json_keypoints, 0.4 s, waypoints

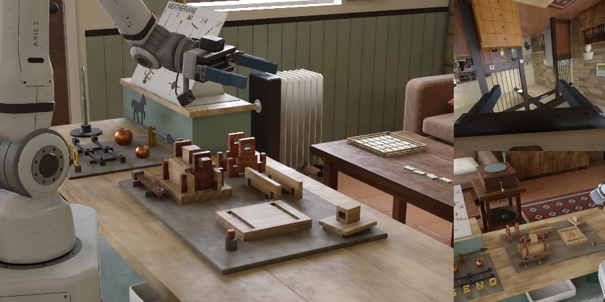R 460 74 394, 77 -62 -15, 63 78 4, 110. Camera 191 -1225 646, 16 95 -29, 99 -17 0
{"arm": {"points": [367.5, 148.0, 412.1, 419.2, 23.4, 391.0, 501.0, 124.3, 396.6]}}

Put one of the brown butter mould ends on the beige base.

{"arm": {"points": [337.5, 208.6, 411.9, 409.2, 94.4, 390.9, 473.1, 207.4, 396.3]}}
